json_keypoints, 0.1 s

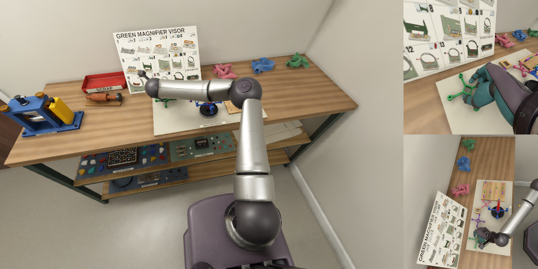R 700 247 37, 29 29 -91, 71 -71 0, 21, tips 15 22 124, 15 72 126, 6 44 74, -10 40 66, -21 39 60. Base. Camera 15 145 642, 57 -8 -82, -13 -99 0
{"arm": {"points": [665.8, 212.5, 146.2, 686.0, 261.9, 36.8, 715.0, 232.9, 36.7], "thumb": [15.1, 21.7, 124.2], "index": [15.1, 71.7, 125.6], "middle": [6.2, 43.8, 74.5], "ring": [-9.8, 40.0, 66.0], "little": [-21.1, 38.7, 59.9]}, "base": [0.0, 0.0, 0.000]}

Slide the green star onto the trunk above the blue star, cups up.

{"arm": {"points": [665.6, 212.6, 136.7, 685.8, 262.2, 27.4, 715.0, 233.1, 27.4], "thumb": [15.3, 21.7, 125.0], "index": [14.9, 71.9, 125.5], "middle": [6.0, 44.0, 74.1], "ring": [-9.9, 40.1, 65.2], "little": [-20.8, 38.7, 60.0]}, "base": [-0.1, 0.0, 0.000]}
